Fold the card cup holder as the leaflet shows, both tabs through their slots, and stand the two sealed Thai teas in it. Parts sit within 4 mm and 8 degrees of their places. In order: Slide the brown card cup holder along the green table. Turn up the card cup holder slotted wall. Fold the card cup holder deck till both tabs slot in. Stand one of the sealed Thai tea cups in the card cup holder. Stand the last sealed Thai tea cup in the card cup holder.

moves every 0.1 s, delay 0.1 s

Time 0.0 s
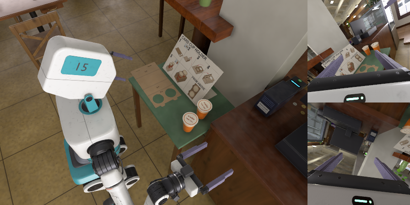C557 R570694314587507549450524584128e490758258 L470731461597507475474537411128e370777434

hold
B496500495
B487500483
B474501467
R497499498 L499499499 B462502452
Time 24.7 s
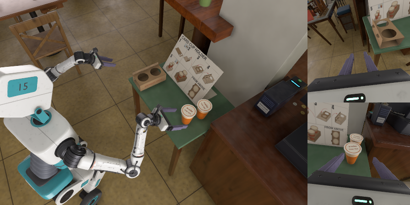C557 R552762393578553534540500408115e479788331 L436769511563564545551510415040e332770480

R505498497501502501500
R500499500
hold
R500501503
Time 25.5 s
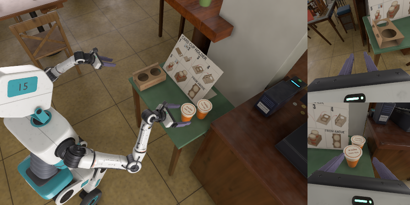C557 R555764406575554538545500411115e480786339 L436769511562564545551510415040e332770480

R520515525
R520515515501499499469
R516512509
R512508505
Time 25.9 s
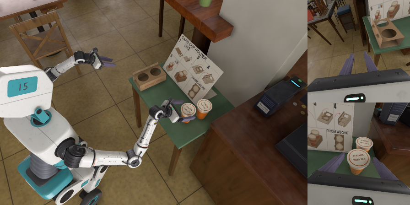C557 R563771414575553540547500412115e480786343 L436769511562564545551510415040e332769480

R506504503
hold
hold
hold
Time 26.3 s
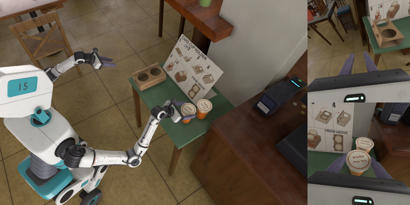C557 R564771415575553540548500412093e480786344 L436769511563564545551510415040e332770480

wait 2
R500486499
R500471500
R499453503
R495450507500499499500
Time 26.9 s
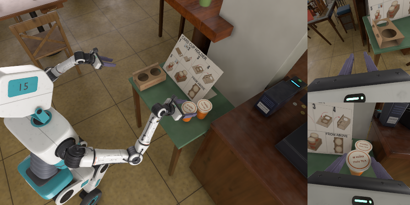C557 R565761416574554540547500412093e482779348 L436770511562564545551510415040e332770480

R487462522501496499500
R478479539501493499500
R474492547500492499500
R473496548500492499500
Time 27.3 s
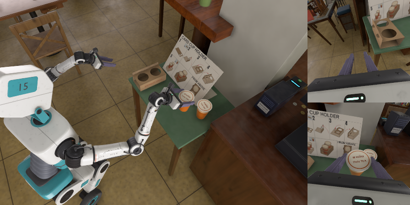C557 R555750433570553547556499417093e482771358 L436770511562564545551510415040e332769480

R473498548501491499500
R473499548501491500500
R472499548500492500500
R472499549500492499500
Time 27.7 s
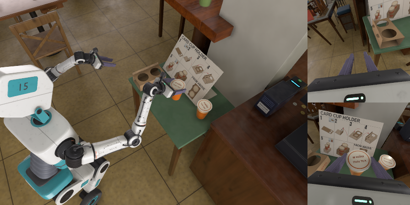C557 R544751452564553555565500424093e477769369 L436770511562564545551510415040e332769480

R472498548501491499500
R472498547501491500500
R472498548500491500500
R472499548500492500500
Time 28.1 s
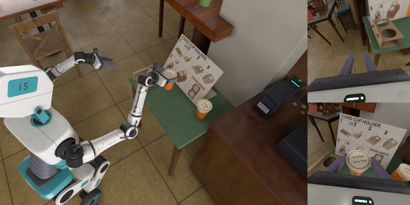C557 R532751474556553563575500434093e471765380 L436770511562564545551510415040e332769480

R472499547501492500500
R473498546501491500500
R474498543500492500500
R476498539500493499500
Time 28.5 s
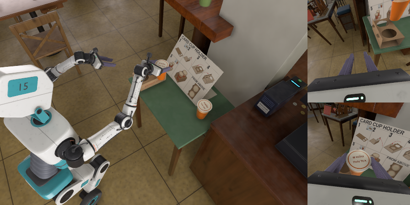C557 R520751495548554570582500443093e463757390 L436770511562564545551510415040e332769480

R480498533501494499500
R485498526501495500500
R491498514
hold
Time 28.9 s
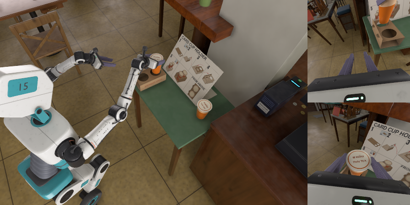C557 R513751506543553573586500449093e457750396 L436770511562564545551510415040e332769480

hold
R501498499
hold
R500500500
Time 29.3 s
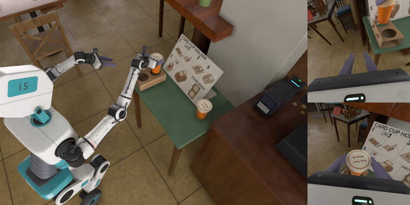C557 R513751506543553573586500449093e457749396 L436770511563564545551510415040e332770480

R500510499
R500521499
R500529499
R499529500
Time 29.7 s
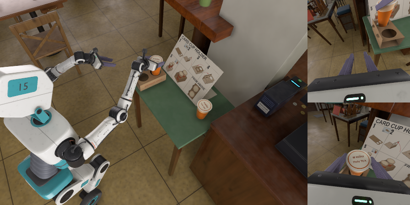C557 R513760506543553573586500449093e458757394 L436770511562564545551510415040e332770480

R500525499
R500519499
R500514499
R499511500500500500522
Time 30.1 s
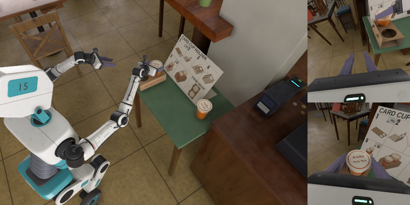C557 R513770506543553573586500449093e458765393 L436770511562564545551510415040e332770480

R499505500
hold
hold
hold
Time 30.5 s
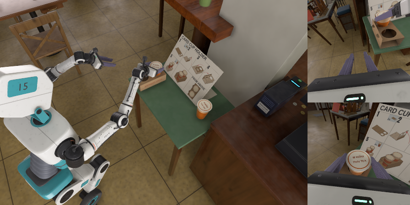C557 R513771506543553573586500449112e458766393 L436769511563564545551510415040e332770480

hold
hold
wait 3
R494483487e508504492
R490467473e514506487
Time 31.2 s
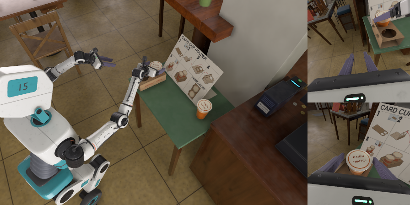C557 R513771505543553573586500449115e460766391 L436770511563564545551510415040e332770480

R503472463500503500500e517507483
R519487458499506500500e517509481
R530496457499508501500
R535499457500509501500
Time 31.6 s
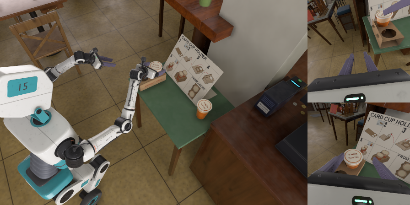C557 R516760489548553570583500444115e467771383 L436770511563564545551510415040e332769480

R537501457500509500500
R537502457500509500500
R536502458500509500500
R536501458499509500500
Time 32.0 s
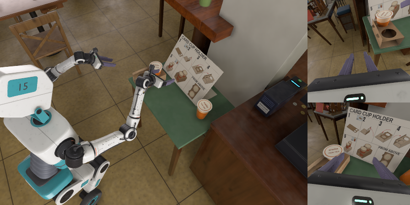C557 R532761470557553563575500433115e473775373 L436769511563564545551510415040e332770480

R536501457499509500500
R536501457500508500500
R535501458500508500500
R535502458500509500500
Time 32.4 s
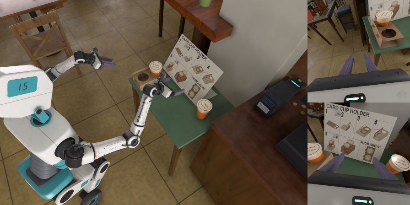C557 R549761451564553556565500424115e478776364 L436769511563564545551510415040e332770480

R535502458500509500500
R535501458500509500500
R535501458499509500500
R534501459499509500500
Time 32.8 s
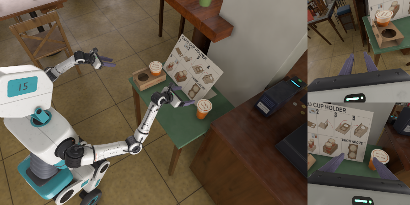C557 R564762432571553546555500416115e481775356 L436769511563564545551510415040e332770480

R531501463500508500500
R526501468500506500500
R514500481500504499500
hold
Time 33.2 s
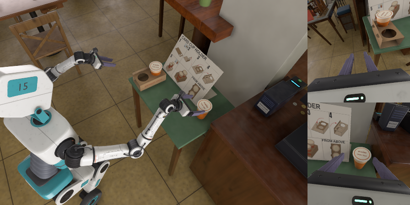C557 R577762416576553538545500411115e483774351 L436769511563564545551510415040e332769480

R500500500500500500500
hold
hold
R513510507
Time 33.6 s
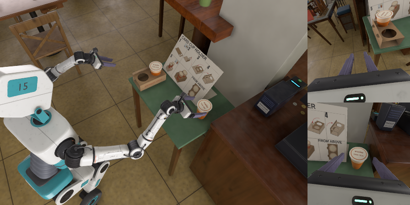C557 R577762416576553538545500411115e483774351 L436769511563564545551510415040e332769480

R526519513
R526519513
R520513510500501499468
R515509508
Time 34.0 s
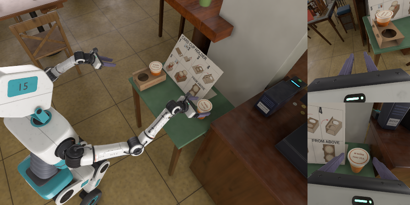C557 R587769421576553538545500411115e483769357 L436769511562564545551510415040e332769480

R511507506500500500500
R505504503
hold
R500500500
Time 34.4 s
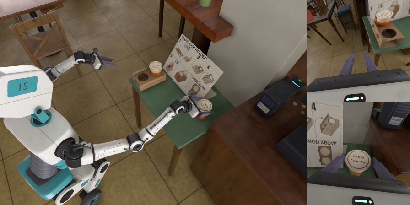C557 R591771423576553538545500411093e483766359 L436769511563564545551510415040e332769480

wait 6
R500500499
hold
hold
R500487499
R500472499
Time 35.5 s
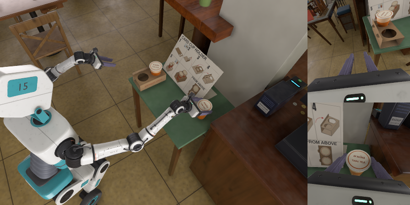C557 R591771423576554538545500410093e483765359 L436770511563564545551510415040e332770480

R498453502
R492449504501499499500
R478461511501496499500
R463478518500494499500
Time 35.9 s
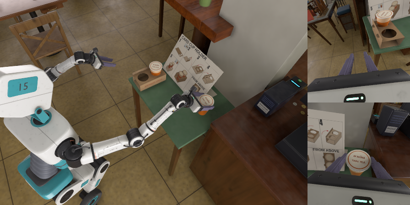C557 R588753424575554539546500411093e483756362 L436769511562564545551510415040e332769480

R455492523500493499500e498523499
R452497525501492499500e497525498
R451500525501492500500e496521501
R450500525500492500500e495517504
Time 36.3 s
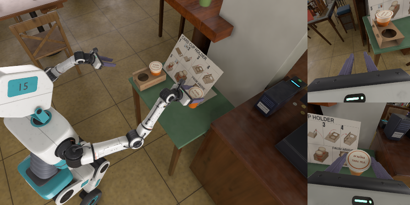C557 R568750433571553547555500417093e482766362 L436770511562564545551510415040e332770480

R450499525500492500500
R451500525501492500500
R451500525501492500500
R451500525500492500500
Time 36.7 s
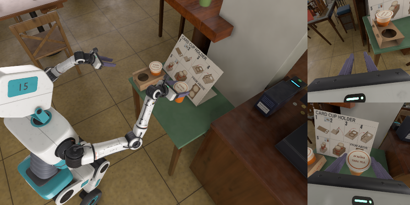C557 R546750444565553555565500424093e479772365 L436770511562564545551510415040e332770480

R450499525500492500500
R450500525500492500500
R452500527500492500500
R453499529501492500500
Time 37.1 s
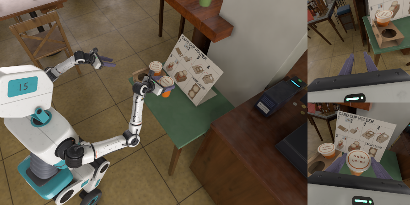C557 R525751455558553562573500432093e474775371 L436770511562564545551510415040e332770480

R455499532501492500500
R458499535500492500500
R463499539500493500500
R467499542500493500500
